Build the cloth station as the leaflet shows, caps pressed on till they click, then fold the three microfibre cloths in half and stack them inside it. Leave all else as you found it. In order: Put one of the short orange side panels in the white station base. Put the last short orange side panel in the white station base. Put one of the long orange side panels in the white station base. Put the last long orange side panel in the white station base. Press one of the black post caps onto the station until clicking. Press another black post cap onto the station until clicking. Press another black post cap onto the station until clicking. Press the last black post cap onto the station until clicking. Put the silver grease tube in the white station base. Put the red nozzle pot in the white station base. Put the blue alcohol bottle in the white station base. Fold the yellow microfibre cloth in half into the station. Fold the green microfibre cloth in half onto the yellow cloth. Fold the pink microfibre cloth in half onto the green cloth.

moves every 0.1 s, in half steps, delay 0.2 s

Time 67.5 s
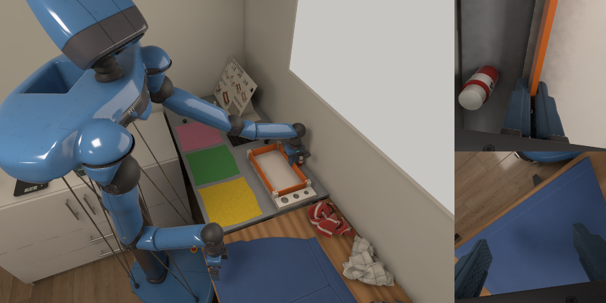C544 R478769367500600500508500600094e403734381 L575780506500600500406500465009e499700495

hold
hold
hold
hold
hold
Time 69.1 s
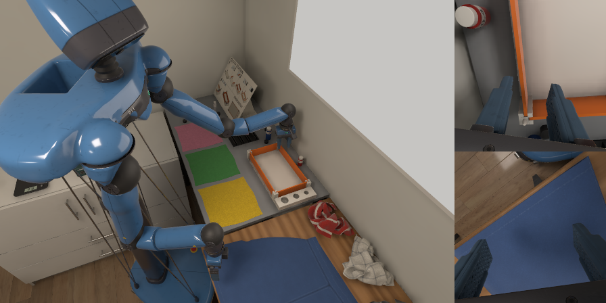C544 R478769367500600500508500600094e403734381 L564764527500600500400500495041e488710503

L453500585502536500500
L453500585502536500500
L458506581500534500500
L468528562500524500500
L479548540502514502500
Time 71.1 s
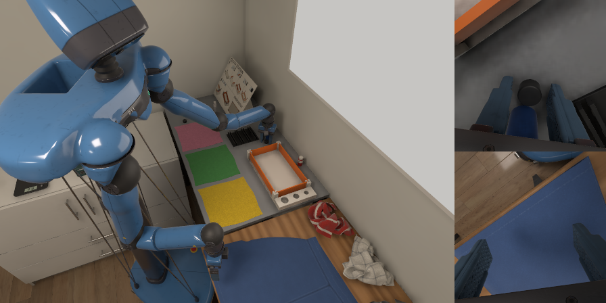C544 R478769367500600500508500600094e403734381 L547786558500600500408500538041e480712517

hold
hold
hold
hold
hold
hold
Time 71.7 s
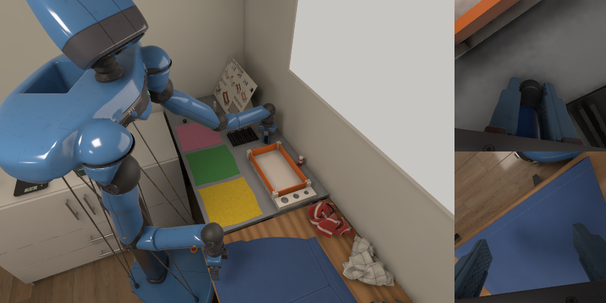C544 R478769367500600500508500600094e403734381 L547786559500600500408500538025e480712517

hold
L500478500
L500454500
L500432500
L499416496
L499424480500506502500
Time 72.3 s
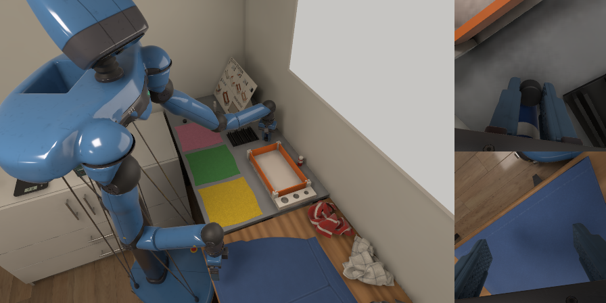C544 R478769367500600500508500600094e403734381 L547779559500600500408500538025e479713517

L499446458500512502500
L498472433500518500500
L499490413500524500500
L498500403500526502500
L498500403498526502500
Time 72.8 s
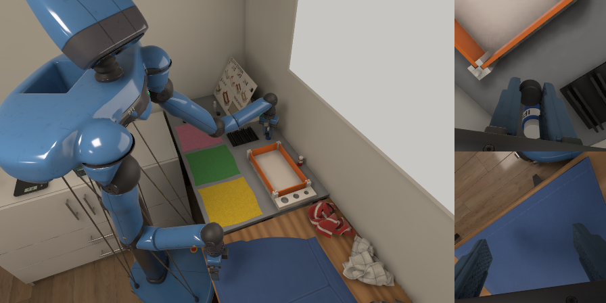C544 R478769367500600500508500600094e403734381 L547764545501600501413500550025e476718509

L498500403498528500500
L498500405500528500500
L498500405500526500500
L498500405498526500500
L498500405498526500500
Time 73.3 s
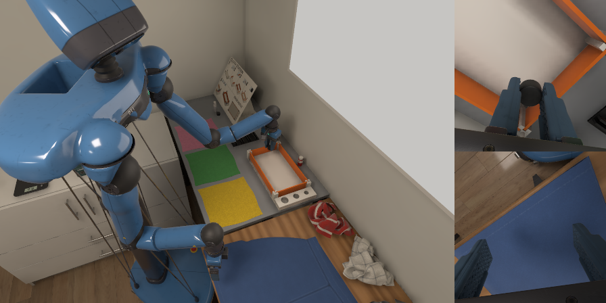C544 R478769367500600500508500600094e403734381 L547764520500600501428500569025e472723499

L498500405500526502500
L498500403500528502500
L498500403498528500500
L498500405498526500500
L500500405500526500500
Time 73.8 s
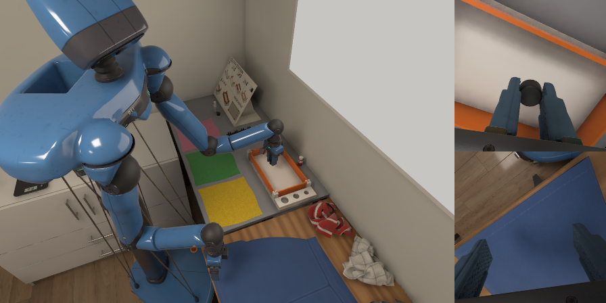C544 R478769367500600500508500600094e403734381 L546765494500600501448499585025e469726489

L500500405500526500500
L498498405498526500500
L498498405498526500500
L497502409500526500500
L498508433500518500500
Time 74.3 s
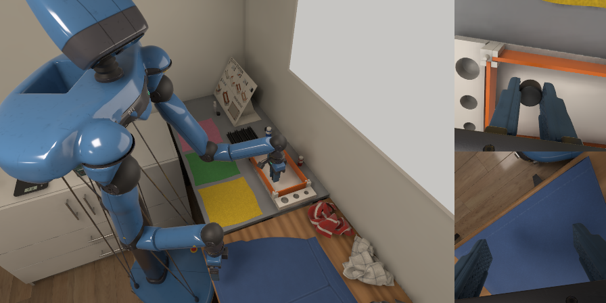C544 R478769367500600500508500600094e403734381 L546764467500600500471500596025e469725480

L499512462498510500500
L500508484498506500500
hold
hold
hold
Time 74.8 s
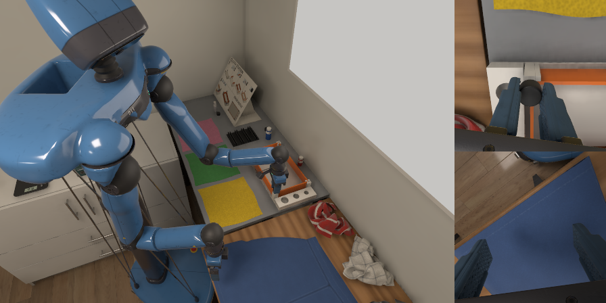C544 R478769367500600500508500600094e403734381 L546767454500600500483500599025e470724474

L500504500
L500508500
L500510500
L500508500
L500508502
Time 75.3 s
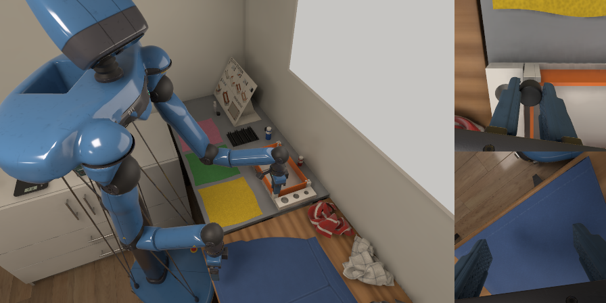C544 R478769367500600500508500600094e403734381 L546768454500600500483500599025e470724474

L500508502
L500508500
L500508498
L500508500
L500508500
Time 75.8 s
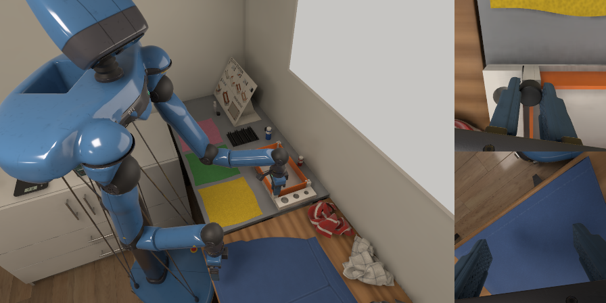C544 R478769367500600500508500600094e403734381 L546771454500600500483500599025e470725474

hold
hold
L500506500
L500508500
L500510500
L500512500
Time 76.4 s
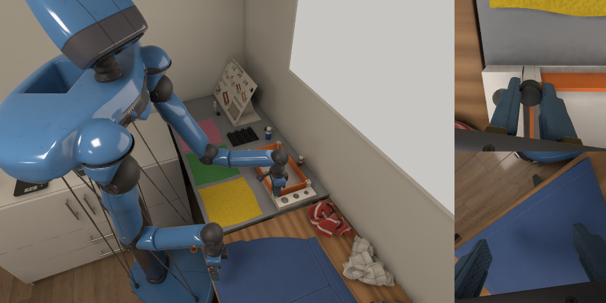C544 R478769367500600500508500600094e403734381 L546771454500600500483500599025e469725474

hold
L500510500
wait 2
L500512500
L500516500
L500518500
L500520500
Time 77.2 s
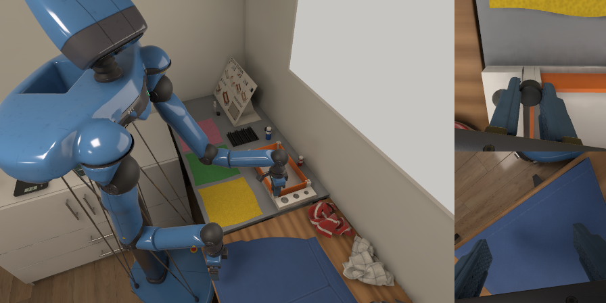C544 R478769367500600500508500600094e403734381 L546772454500600500483500599025e469725475

hold
hold
L500514500
L500508500
L500504500
L500500500
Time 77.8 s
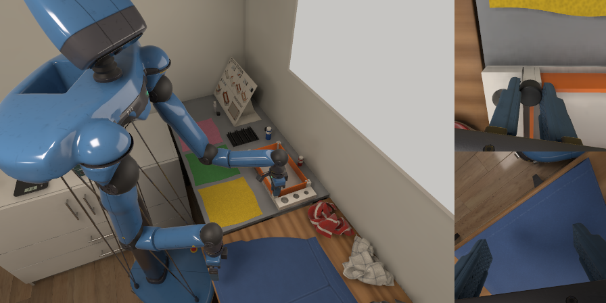C544 R478769367500600500508500600094e403734381 L546772454501600500483500599025e469725475

L500498500
hold
hold
L500496500
L500492500
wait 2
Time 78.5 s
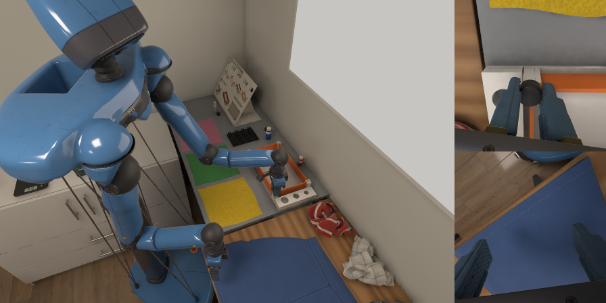C544 R478769367500600500508500600094e403734381 L546772454500600500483500599025e469725475

hold
L500498500
L500500500
L500500500
hold
hold
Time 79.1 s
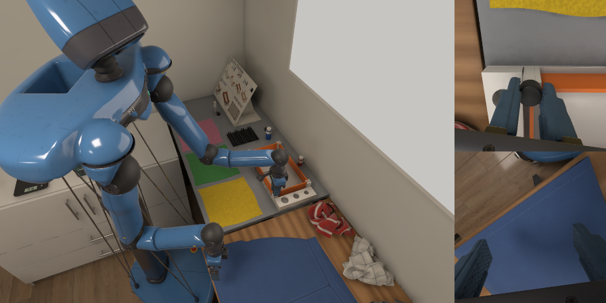C544 R478769367500600500508500600094e403734381 L546772454500600500483500599025e469725475

L500498500502500500515
hold
hold
hold
hold
hold
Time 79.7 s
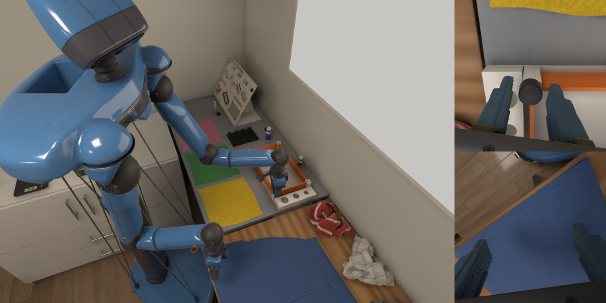C544 R478769367500600500508500600094e403734381 L546771454500600500483500599040e469725475

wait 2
L500480502
L500464512500498500500
L506472545500490500500
L510490580500484500500
L514498600500480500500
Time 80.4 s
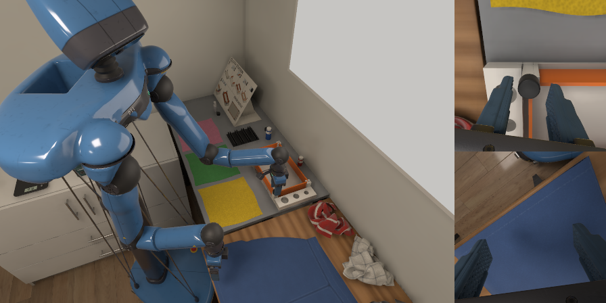C544 R478769367500600500508500600094e403734381 L546767455500600500483500599040e470724475

L515500605500480500500
L515500603500480500500
L512502600500480500500
L505502601500480500500
L497500600502480500500
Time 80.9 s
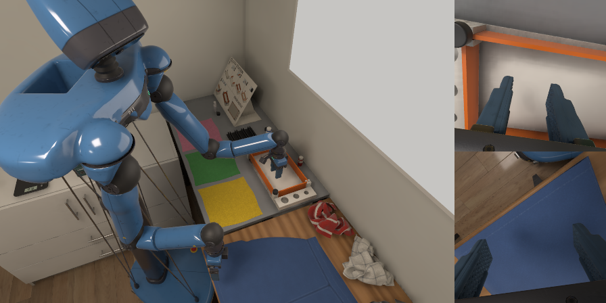C544 R478769367500600500508500600094e403734381 L550766481500600500465500594040e471724484

L489500601502480500500
L483502601500480500500
L481502600500480500500
L481502602502482500500
L477500600502482500500
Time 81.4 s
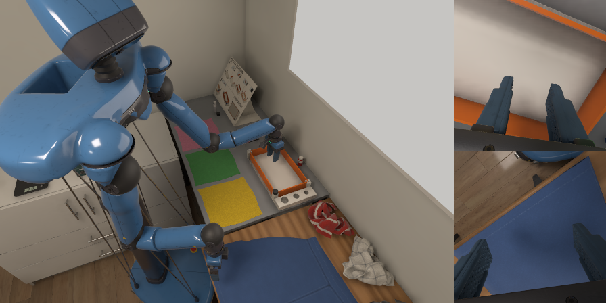C544 R478769367500600500508500600094e403734381 L548767509500600500448500585040e471724494

L474500597500480500500
L466500594500480500500
L456500593502480500500
L450502591502480500500
L450500591502480500500
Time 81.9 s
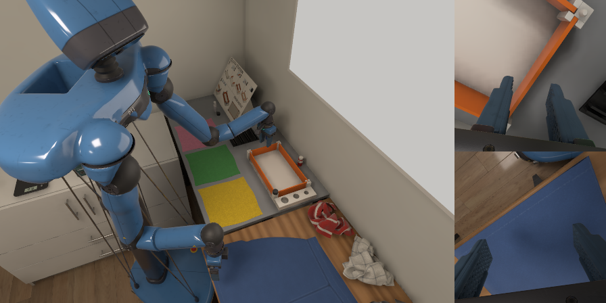C544 R478769367500600500508500600094e403734381 L540767539500600499432500573040e468723506

L450500591500480500500
L451500589500482500500
L443502584502482500500
L436502579502480500500
L430502574500480500500
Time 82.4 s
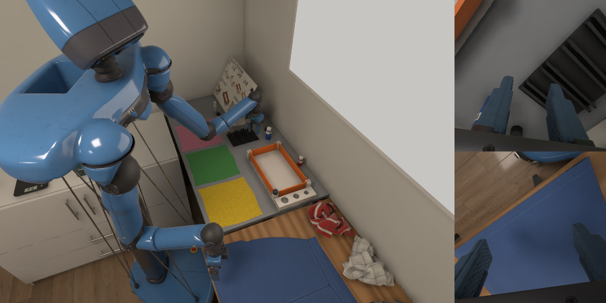C544 R478769367500600500508500600094e403734381 L527767562500600499420500560040e465723514

L427500571500480500500
L425500569502480500500
L425500569502482500500
L423502567500482500500
L421502565500480502500
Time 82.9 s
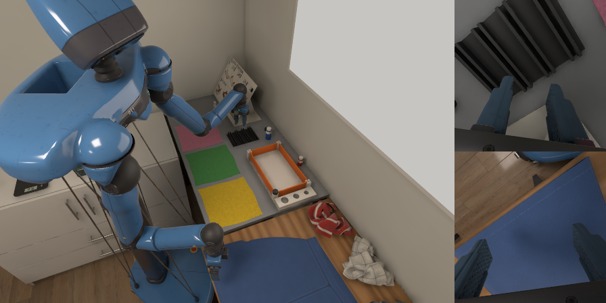C544 R478769367500600500508500600094e403734381 L507768583500600500410500544040e457723522

L416500556502480502500
L409500549502482500500
L406500543500482500500
L408500543500480500500
L408500543500480500500
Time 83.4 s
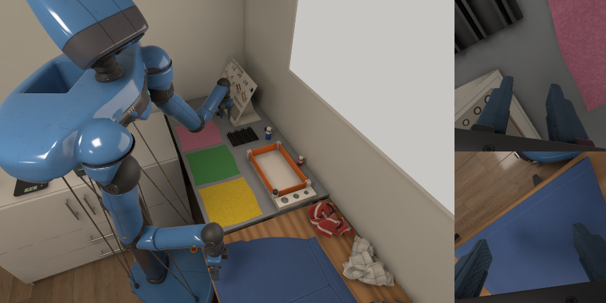C544 R478769367500600500508500600094e403734381 L484769599500600500404500527040e449722528

L406502541500482502500
L405502534502482502500
L402500526502480500500
L399500520500480500500
L399500516500482500500
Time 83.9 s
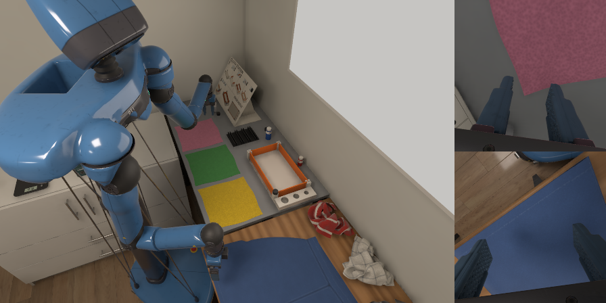C544 R478769367500600500508500600094e403734381 L458769611500600500400500509040e439721533

L398502513500482502500
R500500500 L398504511500482502500
L406508512500482500500
L420518510500484500500
L451532506
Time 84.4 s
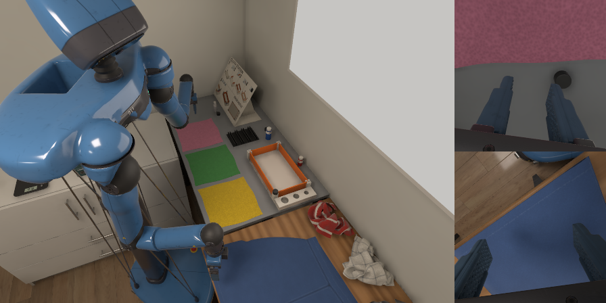C544 R478769367500600500508500600094e403734381 L430769615500600500400500491040e429721536

L484538502502498502500
L500526500
hold
hold
hold
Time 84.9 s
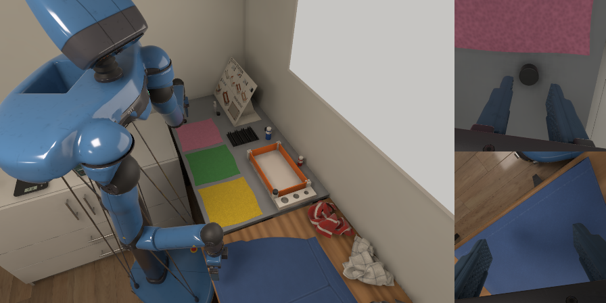C544 R478769367500600500508500600094e403734381 L418777616500600500401500483040e424720536

L500516496
L503534494
L503542494
L500538498
L500522500
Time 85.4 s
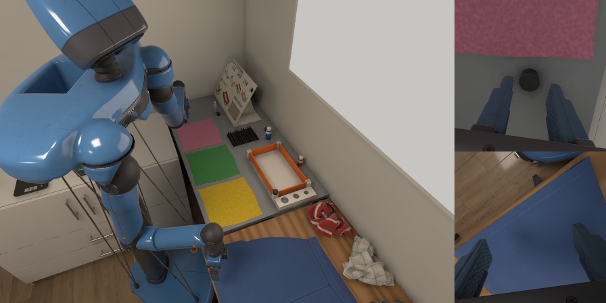C544 R478769367500600500508500600094e403734381 L419781616500600500401500483040e424721536

L500506500
hold
hold
L500498500500500500460
hold
L500500500
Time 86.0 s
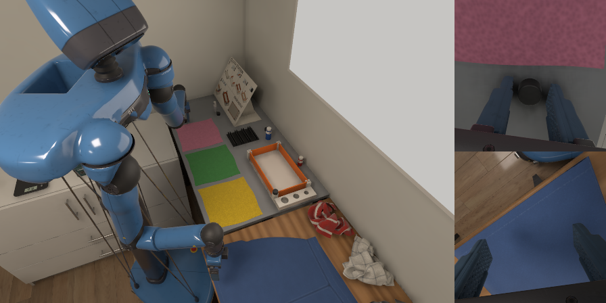C544 R478769367500600500508500600094e403734381 L419786615500600500401500483040e424721535

hold
hold
hold
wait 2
L500478500
L500456498
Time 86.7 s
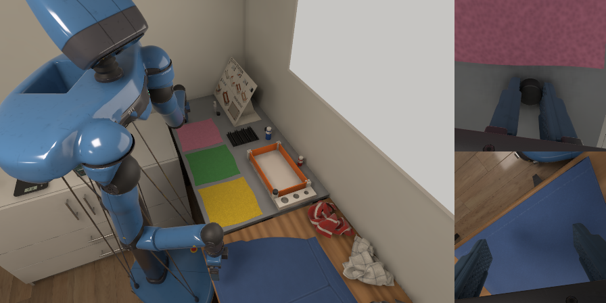C544 R478769367500600500508500600094e403734381 L419786615500600500401500483025e424721536

L506438497
L517432494498502500500
L544448487498510500500
L569474480500518500500
L584490476500520500500
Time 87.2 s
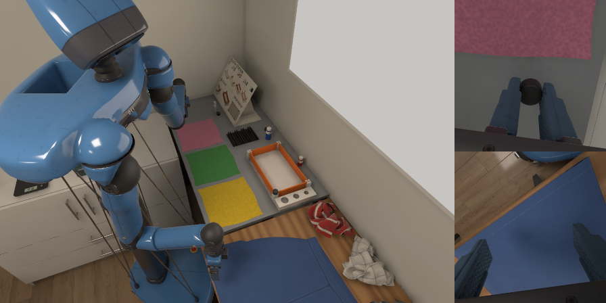C544 R478769367500600500508500600094e403734381 L421774615500600500401500484025e425721535

L590496475500520500500
L592498475500522500500
L590496473498522498500
L587496469498522498500
L585496464500522500500
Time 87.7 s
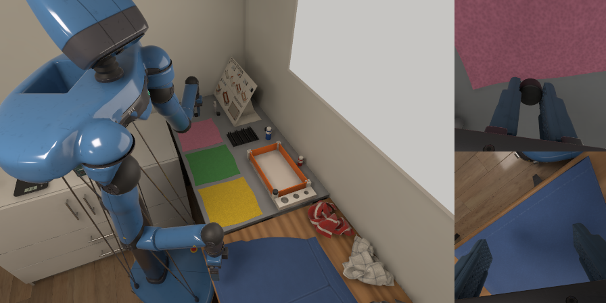C544 R478769367500600500508500600094e403734381 L446770608499600500400499505025e435724529

L584498458500522500500
L581498452500522498500
L577496447500522498500
L577496447500522500500
L577496447498522500500
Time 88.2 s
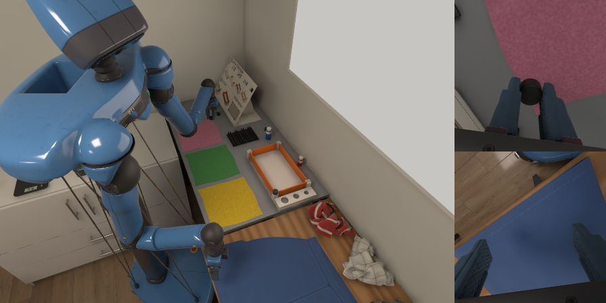C544 R478769367500600500508500600094e403734381 L467769598500600501403500524025e441726523

L575496445498522500500
L568496438500524500500
L563498433500524500500
L561496429498524498500
L558496427498524498500
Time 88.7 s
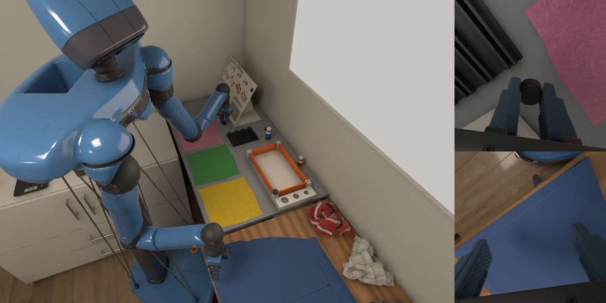C544 R478769367500600500508500600094e403734381 L490768580499600501412499547025e447729514

L556496424500524500500
L556496426500524500500
L552498424498524500500
L544498419498524500500
L539498414498524500500
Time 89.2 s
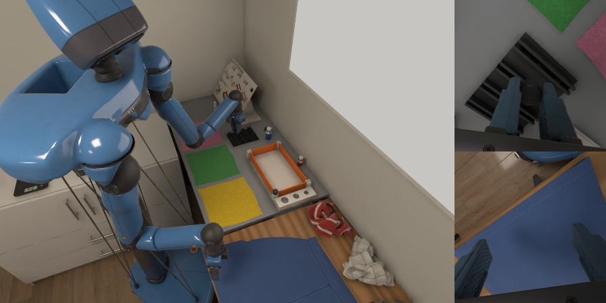C544 R478769367500600500508500600094e403734381 L504767562500600501423499564025e450730507

L533500411498526500500
L531500411500526498500
L529500415500524498500
L525500431498520500500
L518498452498514500500
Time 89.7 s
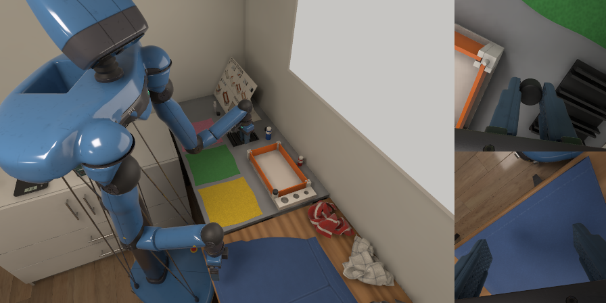C544 R478769367500600500508500600094e403734381 L516767536500600501443499582025e449732497

L509500477
L503500494500502500500
hold
hold
L500504500
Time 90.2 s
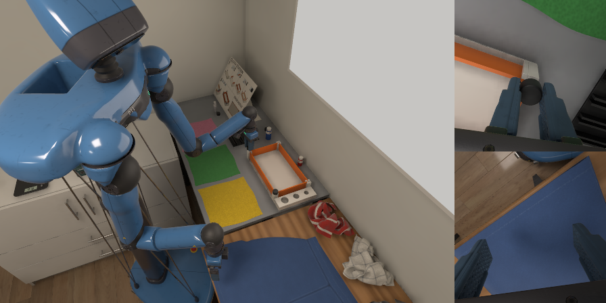C544 R478769367500600500508500600094e403734381 L519767527500600500450500587025e449732495

L500508500
L500508500
L500506502
L500508502
L498508500
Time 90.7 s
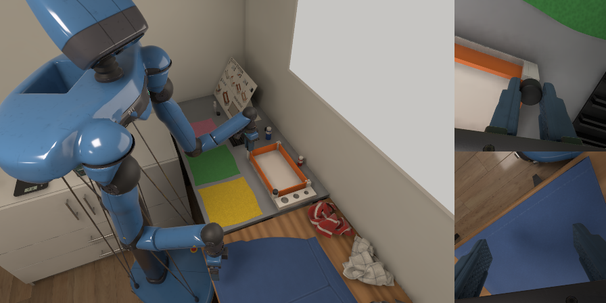C544 R478769367500600500508500600094e403734381 L519768527500600501450500587025e449732495

L498508498
L500508500
L500508500
L500508500
L500508500
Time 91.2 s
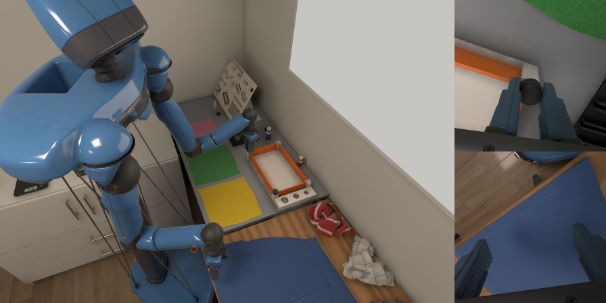C544 R478769367500600500508500600094e403734381 L519771527500600500450500587025e449733495

L500510500
L500512500
L500516500
L500518500
L498522500
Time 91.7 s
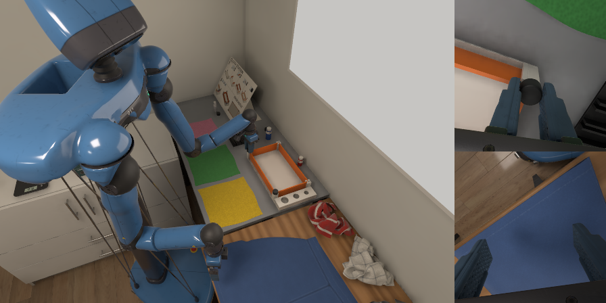C544 R478769367500600500508500600094e403734381 L519771527501600501450500587025e449733495

hold
hold
L498516500
L498510500
L498504500
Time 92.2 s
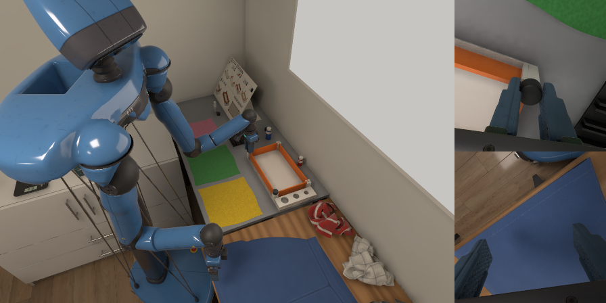C544 R478769367500600500508500600094e403734381 L519772527501600501450500587025e448733495

L500498500
hold
hold
L500494500
L500492500
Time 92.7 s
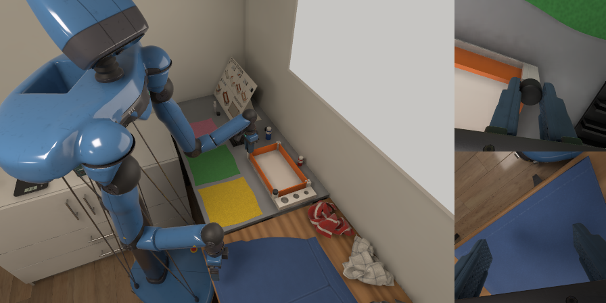C544 R478769367500600500508500600094e403734381 L519771527500600501450500587025e448733495

L500492500
hold
L498494500
hold
hold
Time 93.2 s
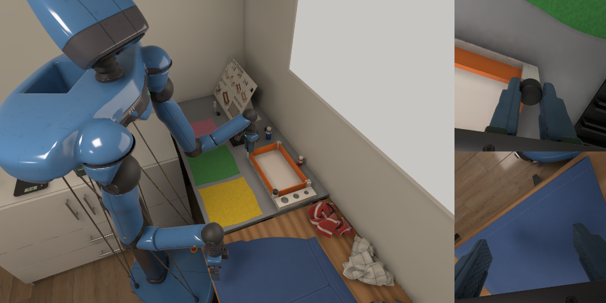C544 R478769367500600500508500600094e403734381 L520771527500600501450499587025e449733495

L498500500
L498502500
hold
hold
hold
L500498500500500500515
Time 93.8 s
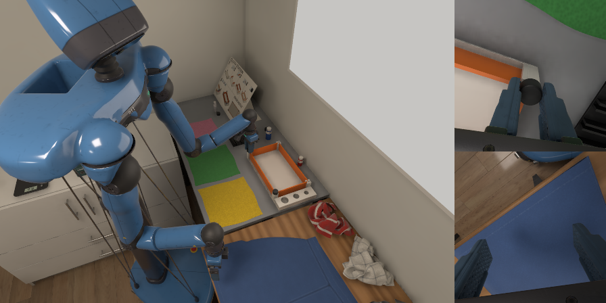C544 R478769367500600500508500600094e403734381 L519771527500600501450500587025e448733495

hold
hold
hold
L498498500
hold
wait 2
